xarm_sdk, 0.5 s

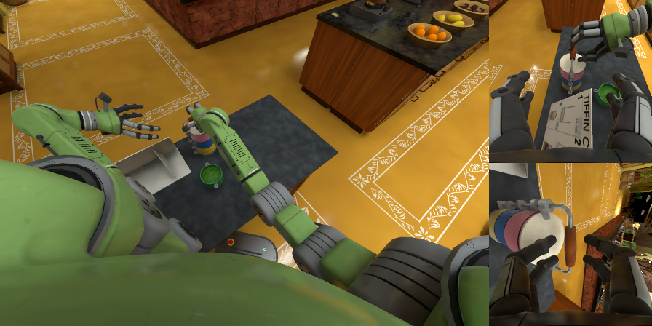R 580 332 1053, 56 60 -58, 38 43 82, 42, tips 19 -29 147, 18 29 147, -18 29 147, -18 -29 146. L 451 461 1134, 64 -51 -58, -62 -79 0, 126, tips 19 72 146, 18 -71 147, -18 -71 147, -18 71 147. Base. Camera 98 17 1599, 47 9 -88, 19 -98 0
right.set_servo_cartesian([579.5, 331.7, 1053.2, 125.2, 0.8, 137.7])
right.set_gripper_position(281)
right.move_thumb(18.5, -28.8, 146.9)
right.move_index(18.4, 28.8, 146.5)
right.move_middle(-18.4, 28.7, 146.6)
right.move_ring(-18.4, -28.8, 146.3)
left.set_servo_cartesian([451.4, 461.1, 1134.1, 179.9, -54.7, -38.2])
left.set_gripper_position(850)
left.move_thumb(18.8, 71.6, 146.3)
left.move_index(18.4, -70.8, 146.7)
left.move_middle(-18.4, -71.0, 147.0)
left.move_ring(-18.4, 70.5, 146.6)
base.move(0.0, 0.0, 0.0)

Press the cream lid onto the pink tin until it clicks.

right.set_servo_cartesian([525.7, 273.0, 1116.9, 125.2, 0.8, 137.7])
right.set_gripper_position(280)
right.move_thumb(18.5, -28.8, 147.0)
right.move_index(18.4, 29.1, 146.5)
right.move_middle(-18.4, 28.8, 146.5)
right.move_ring(-18.4, -28.7, 146.3)
left.set_servo_cartesian([450.8, 460.4, 1134.6, 180.0, -54.7, -38.2])
left.move_thumb(18.7, 72.0, 146.5)
left.move_index(18.4, -71.1, 146.5)
left.move_middle(-18.4, -71.6, 147.0)
left.move_ring(-18.4, 71.0, 147.0)
base.move(0.1, 0.1, 0.0)
